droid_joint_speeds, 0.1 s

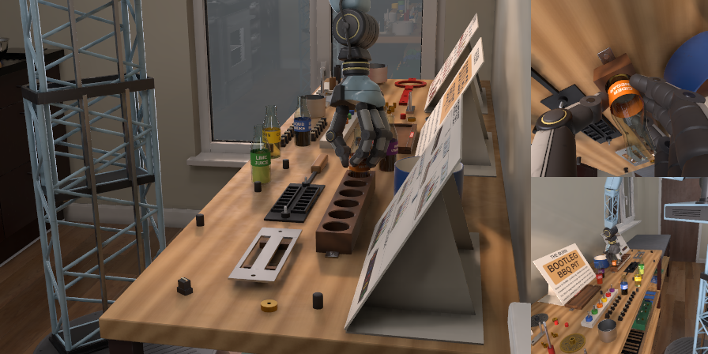R joints -51 70 -22 97 18 12 12, 655 316 78, 23 -18 -96, 95 27 18, 39, tips 0 -24 175, 30 22 178, 0 38 178, -30 17 176. Torso joints 862. Base. Camera 1930 -724 546, -81 51 -30, 54 84 -3

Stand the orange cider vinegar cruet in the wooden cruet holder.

[-0.01, -0.08, -0.01, 0.06, -0.02, 0.02, -0.01, 0.85, 0.000, 0.019, -0.012, 0.000, -0.010, -0.007, 0.000, -0.020, -0.004, 0.000, 0.000, 0.000, 0.001, 0.000, 0.000, 0.00]
